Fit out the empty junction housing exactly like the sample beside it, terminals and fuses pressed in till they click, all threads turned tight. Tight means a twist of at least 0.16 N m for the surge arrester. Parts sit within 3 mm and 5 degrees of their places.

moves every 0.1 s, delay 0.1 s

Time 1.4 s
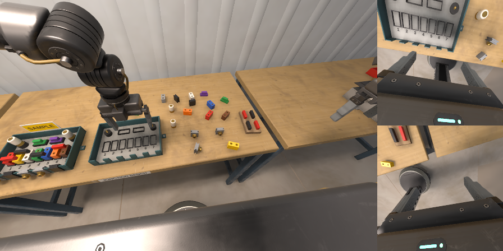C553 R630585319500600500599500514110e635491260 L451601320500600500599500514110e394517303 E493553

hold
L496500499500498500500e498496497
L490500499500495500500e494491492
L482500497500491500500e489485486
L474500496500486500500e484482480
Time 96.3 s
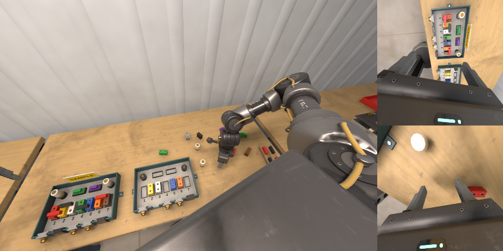C549 R550676337500600500531501595068e600571348 L374602268500600500506500600110e356516212 E472549

R557500524501513500500
R558500525501513499500
R558500525500513499500
R556500525500512500500
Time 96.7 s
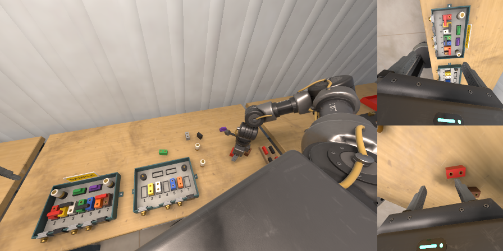C549 R573676347500600500547500588068e618566336 L374602268500600500506500600110e356517212 E472549

R556500524500512500500
R547502520500511500500
R534506515501508500500
R519508508501505500500
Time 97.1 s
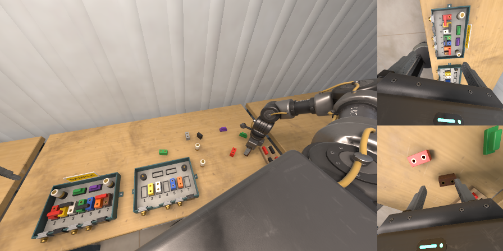C549 R591677356499600500559501580068e626564329 L374602268500600500506500600110e356517212 E472549

R509506504
R503502502
hold
hold
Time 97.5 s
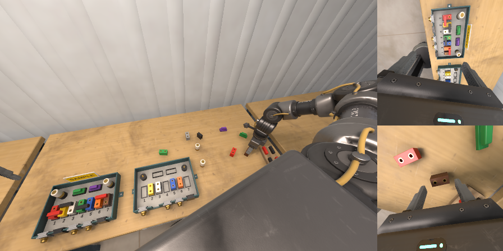C549 R594679357500600500561500579068e627565328 L374602268500600500506500600110e356517212 E472549

hold
R500510500e494500507
R499519501e489507511
R499525502500499500500e487512512
R498524500
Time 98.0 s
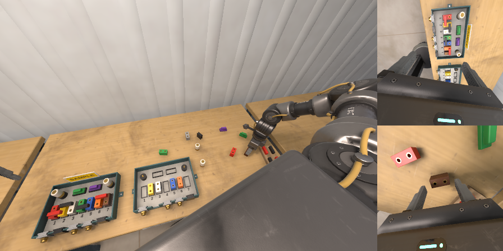C549 R594683357500600500561500579068e623567332 L374602268500600500506500600110e356516212 E472549

R499516499
R500506499
hold
R501499500500500500460
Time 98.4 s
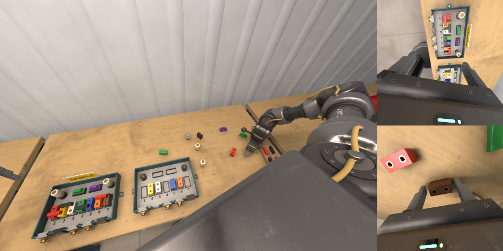C549 R593689357499600500560500580068e621569333 L374602268500600500506500600110e356516212 E472549

R500500500500500499460
R500500500500500499460
R500500500500500500460
R500500500500500500460
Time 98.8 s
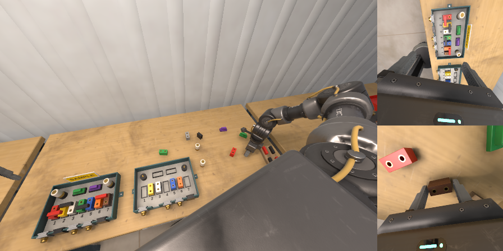C549 R594689357500600500560500580050e621569333 L374602268500600500506500600110e356516212 E472549

R500500500500500500490
R500498500500500500490
R500489500500500500490
R499478500
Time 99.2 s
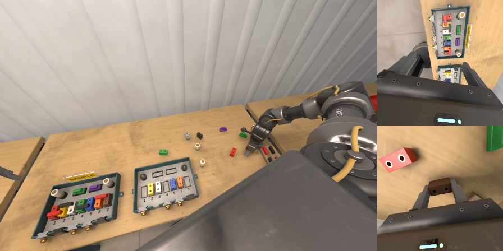C549 R594688357500600500561500580049e622568332 L374602268500600500506500600110e356517212 E472549

R494464497500499500500
R486457493500496500500
R470467485500492500500
R456484479499488500500
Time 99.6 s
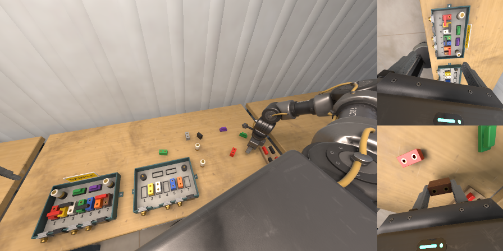C549 R590675355500600501558499582049e626563328 L374602268500600500506500600110e356517212 E472549

R446496475499486500500
R444499474499485500500e471507528
R443500474500485500500e464507532
R445500474500485500500
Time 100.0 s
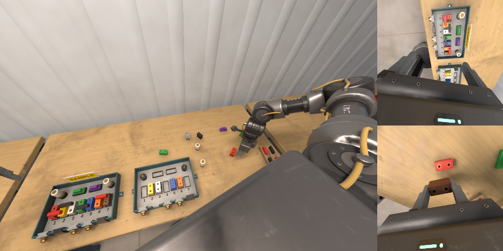C549 R570672345500600500541500591049e616565338 L374602268500600500506500600110e356516212 E472549

R445500473500485500500
R445500473499485500500
R445499474499485501500
R444500474499485501500e435513526
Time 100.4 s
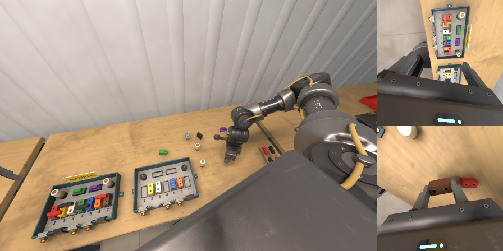C549 R548672335500600500522500598049e595571351 L374602268500600500506500600110e356516212 E472549

R445500474500485500500e428511524
R444499474500485500500
R445499473500485500500
R446500473500486500500
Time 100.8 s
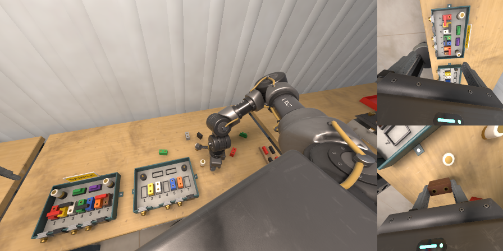C549 R526672325500600500501500600049e567576358 L374602268500600500506500600110e356516212 E472549

R446500474500486500500
R447501475500486500500e428506495
R455508478500488500500
R466516484500491500500
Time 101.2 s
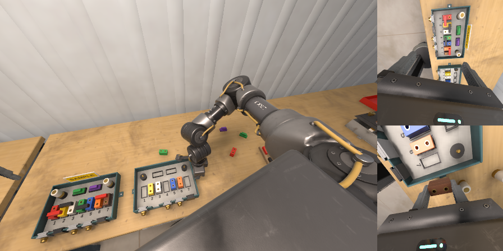C549 R505673314500600500482500598049e539579356 L374602268500600500506500600110e356516212 E472549

R481522491500495501500
R493521497500498501500
R500515500
R501508500
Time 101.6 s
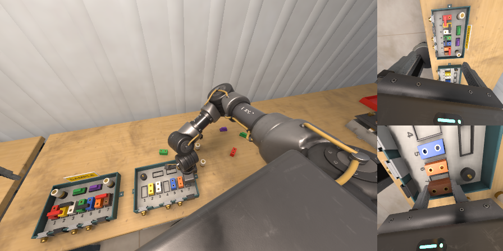C549 R499681311500600500476500597049e535586353 L374602268500600500506500600110e356516212 E472549

R500503500
hold
hold
hold
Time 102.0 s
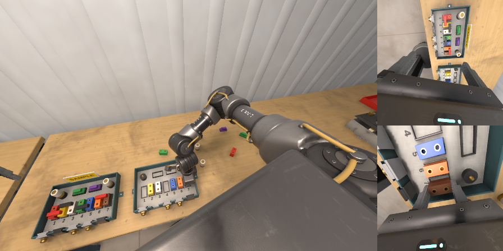C549 R498682311500600500476500597049e535587353 L374602268500600500506500600110e356516212 E472549

hold
hold
R501502500
R501505500
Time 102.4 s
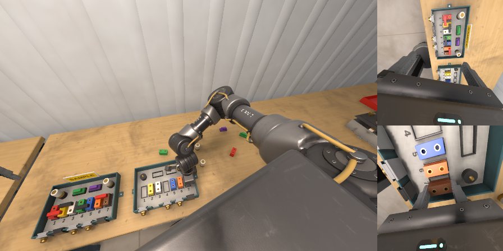C549 R498682311500600500476500597049e535587353 L374602268500600500506500600110e356516212 E472549

R501507500
R500508500
R500510500
R500513500
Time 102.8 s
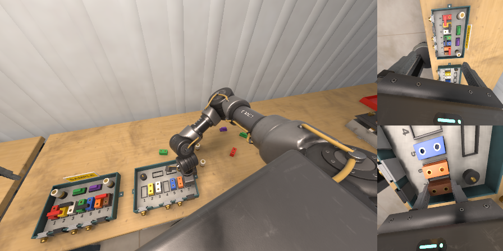C549 R499685311500600500476500597049e536589352 L374602268500600500506500600110e356516212 E472549

R501514500
R501514500
R501514500500500500500
hold
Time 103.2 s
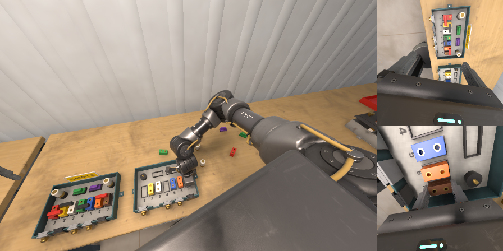C548 R498687312500600500476500597049e536591353 L374602268500600500506500600110e356517213 E472549

hold
hold
hold
R501506500
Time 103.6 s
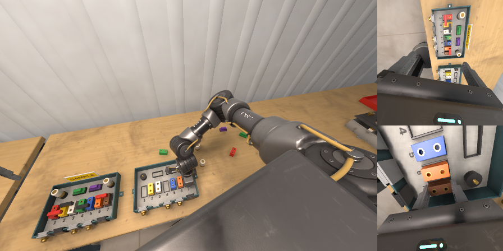C548 R498687312500600500476500597049e536590352 L374602268500600500506500600110e356517213 E472549

R501499500e498497501
R501498500
hold
hold
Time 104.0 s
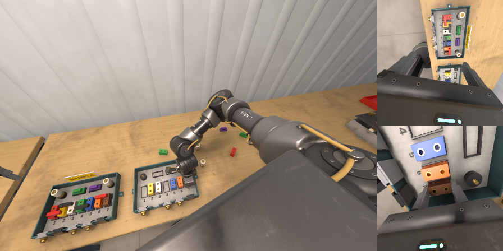C549 R499686310500600500476500597049e535589351 L374602268500600500506500600110e356516211 E472549

hold
hold
R501498500500500500510
hold
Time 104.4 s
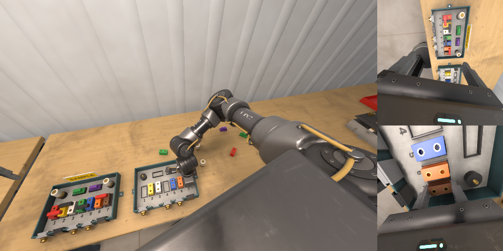C549 R499687311500600500476500597049e535590352 L374602268500600500506500600110e356516212 E472549

hold
hold
R501494500
R501484500
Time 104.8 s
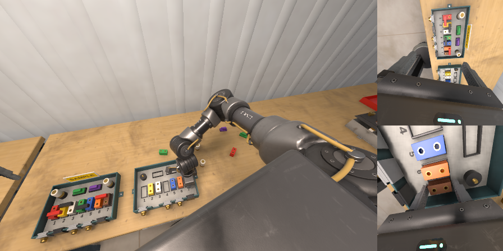C549 R499686311500600500476500597059e535589352 L374602268500600500506500600110e356516212 E472549

R508476506500502500500
R522475514500507500500
R537481523500511500509
R547491528500514500500e560484510
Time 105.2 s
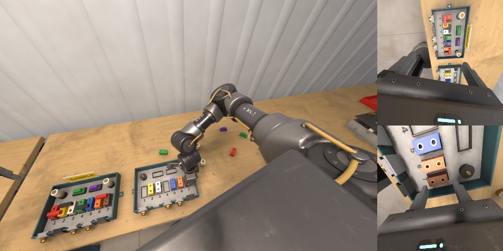C548 R505677315500600500482500598059e545582356 L374602268500600500506500600110e357516212 E472549

R552498531500515500500e568486505
R553500532500516500500
R553500532500516500500
R552500531500516500500
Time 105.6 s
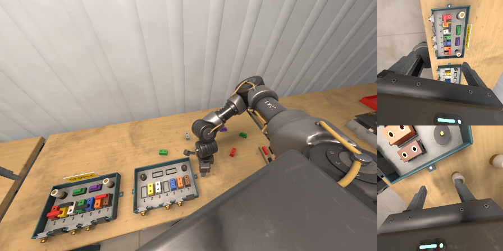C549 R524676327500600500502500600068e572577356 L374602268500600500506500600110e356517212 E472549

R551500531500516500500
R552500532500516500500
R552500532500516500500e552484480
R551500531500516500500
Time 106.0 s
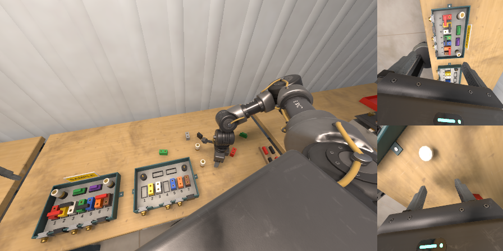C549 R544676339500600500524500597068e597572350 L374602268500600500506500600110e356517212 E472549

R550500531500516500500
R549500530500515500500
R542503526500513500500
R530506518500510500500
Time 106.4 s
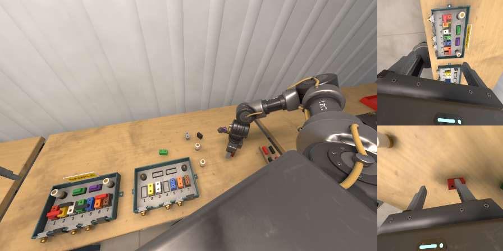C549 R564676352499600500544501590068e612568341 L374602268500600500506500600110e356516212 E472549

R517507511500506499500
R508505506
R502502502
R501501500
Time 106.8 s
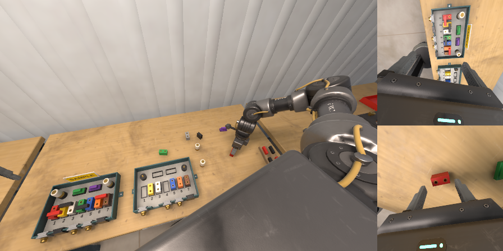C549 R570678356500600499550500586068e613568340 L374602268500600500506500600110e356516212 E472549

hold
hold
hold
R499510500
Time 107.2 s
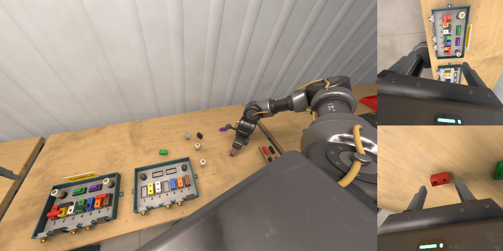C549 R570679356500600500550500586068e613568340 L374602268500600500506500600110e356516212 E472549

R499519500
R499525500500499500500
R499524501
R499516500
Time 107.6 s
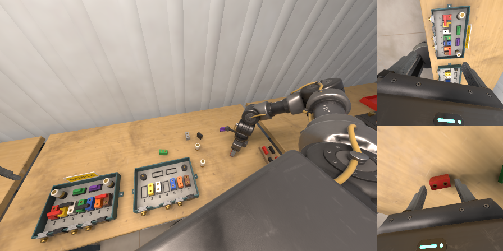C549 R570686356500600500550500587068e610573341 L374602268500600500506500600110e356516212 E472549

hold
hold
R500499500501500500460
R500500500501500500460
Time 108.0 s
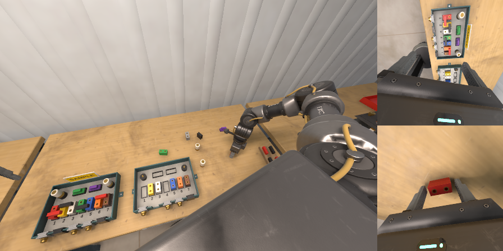C549 R570689356500600500550500587068e610574342 L374602268500600500506500600110e356516212 E472549

R500500500500500500460
R500500500500500500460
R500500501500500500490
R500500500500500500490
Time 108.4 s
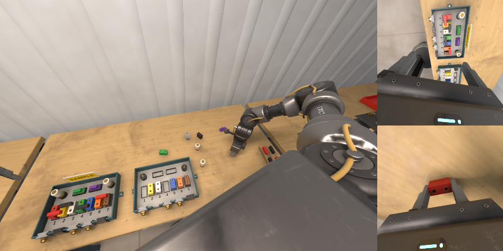C549 R570689356500600500550500587049e610574341 L374602268500600500506500600110e356516212 E472549

R500498500500500500490e499495502
R500489500
R499478500
R495465497500499500500
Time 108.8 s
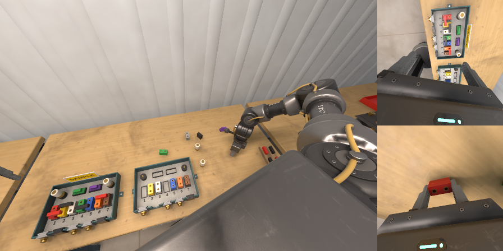C549 R570685356500600500550500587049e611571341 L374602268500600500506500600110e356516212 E472549

R487458493500498500500
R471467486500495500500
R456483480499492500500
R446495476499490500500e459505526
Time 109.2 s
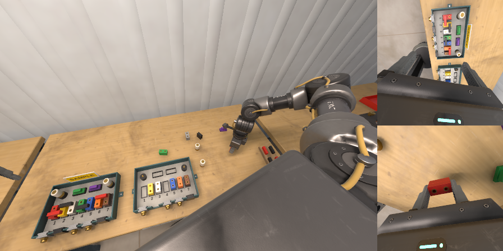C548 R560673352500600501544500590049e609567344 L374602268500600500506500600110e355516212 E472549

R443499476500490500500
R443500476500491500500
R445500474499491500500
R446500474499491500500
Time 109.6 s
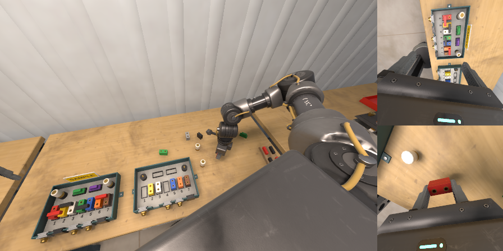C549 R539673341500600500532500595049e589571353 L374602268500600500506500600110e356516212 E472549

R445499474500490500500e436508518
R445500475500490500500
R445500476500491500500
R444500475500491500500
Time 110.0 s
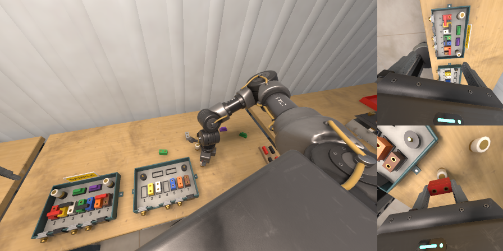C549 R517672331500600500520500598049e564574358 L374602268500600500506500600110e356516212 E472549

R445499475500491500500
R446499474500490501500e434504494
R446500474500490501500
R445500475500491500500
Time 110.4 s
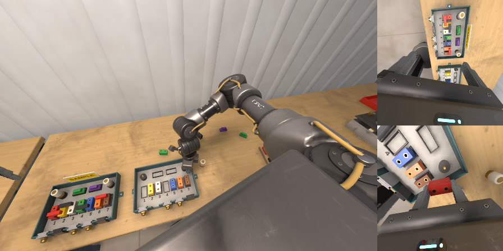C549 R495672321500600500506500600049e537577356 L374602268500600500506500600110e356516212 E472549

R445499475500491500500
R445499475500491500500
R446500475500491500500
R446500475500490500500e446499473
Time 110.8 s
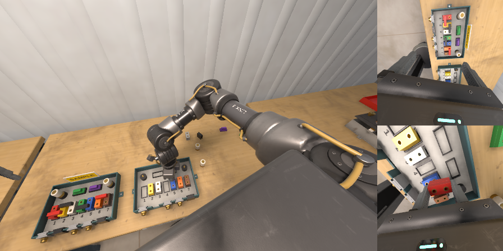C549 R474672311500600500494500600049e515579348 L374602268500600500506500600110e356516212 E472549

R446499475500490501500
R445499475500490501500
R448501476500491501500
R455508479500493501500
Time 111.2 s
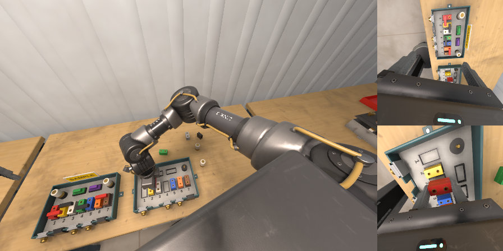C549 R452672301500600500481500598049e496579335 L374602268500600500506500600110e356516212 E472549

R467516485501495500500
R481522492501497500500
R492521497500498501500
R499515500
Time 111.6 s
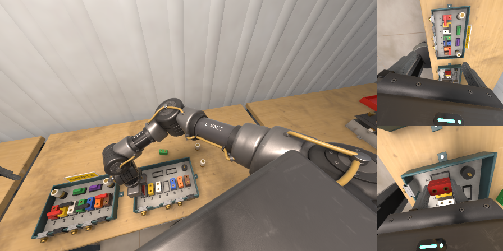C548 R443680297500600500476500597049e489583326 L374602268500600500506500600110e356516212 E472549

R501508501
hold
hold
hold
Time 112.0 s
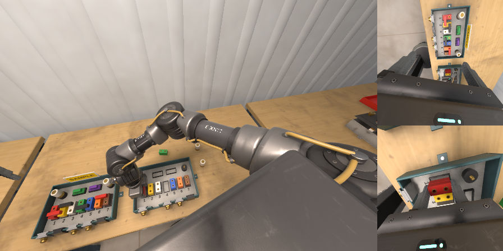C549 R443682297499600500476500597049e489585326 L374602268500600500506500600110e356516212 E472549

R500503500
R501506501
R501508501e498501497
R501508500e498502497
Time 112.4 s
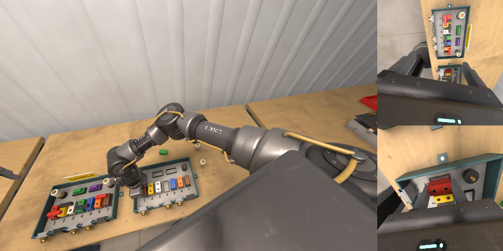C549 R443684297500600500476500597049e489586326 L374602268500600500506500600110e356516212 E472549

R500510499
R500513499
R500514500
R500514500500500500500
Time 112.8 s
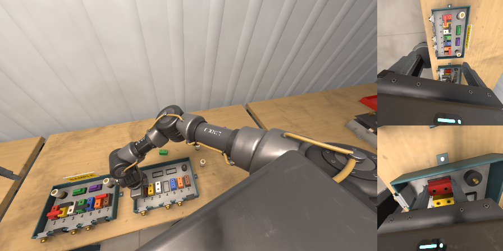C548 R443687298500600500476500597049e488587325 L374602268500600500506500600110e356517212 E472549

R500515500
hold
hold
hold
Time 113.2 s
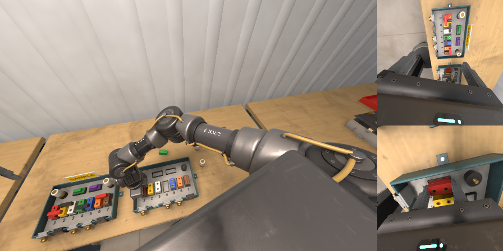C548 R442687298500600500476500597049e487587325 L374602268500600500506500600110e355517213 E472549

hold
R501507500
R501499500
R500498500
hold
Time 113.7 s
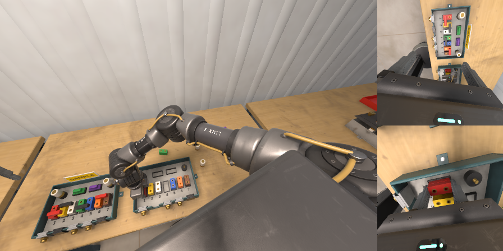C549 R444686297500600500476500597049e489587324 L374602268500600500506500600110e356516212 E472549

hold
hold
hold
R500498500500500500510
